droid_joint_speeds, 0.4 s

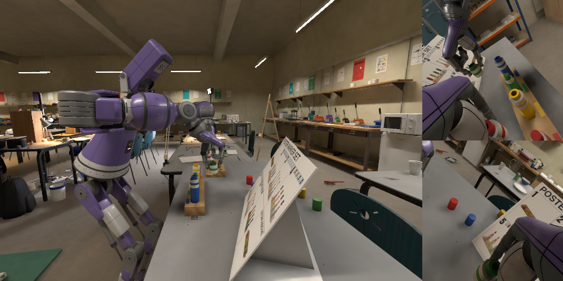R joints 120 66 -96 111 74 -53 28, 535 -227 984, 0 1 -100, 92 39 0, 15, tips 15 25 124, 15 65 125, 6 45 63, -10 42 56. L joints 120 32 -96 106 90 -48 4, 470 -41 983, 0 0 -100, -31 95 0, 13, tips 16 -27 124, 16 -66 125, 7 -45 63, -10 -43 56. Torso joints 425. Base. Camera 642 -903 1181, -17 97 -15, 99 17 -1

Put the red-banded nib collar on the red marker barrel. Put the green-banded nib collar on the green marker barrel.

[0.01, 0.23, 0.09, 0.52, 0.18, -0.06, -0.28, 0.99, 0.000, 0.000, 0.000, 0.000, 0.000, 0.000, 0.000, 0.000, 0.000, 0.000, 0.000, 0.000, 0.05, 0.12, 0.00, 0.41, -0.21, -0.03, 0.38, 1.00, 0.000, 0.000, 0.000, 0.000, 0.000, 0.000, 0.000, 0.000, 0.000, 0.000, 0.000, 0.000, 0.000, 0.000, 0.000, 0.000]
